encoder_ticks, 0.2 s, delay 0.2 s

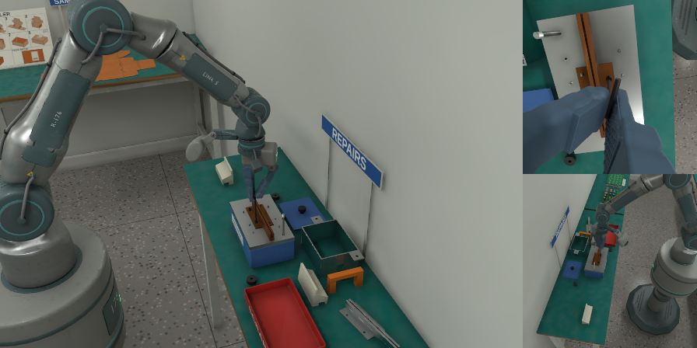R joints -17 28 107 1 45 -58, 531 155 173, 0 1 -100, -96 27 0, 3. Torso joints 195. Base. Camera 438 -901 898, 9 84 -53, 99 -13 -3
1856,2369,3261,2058,2558,1386,3,195,0,0,2048

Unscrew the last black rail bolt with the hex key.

1855,2368,3265,2062,2552,1930,0,195,0,0,2048
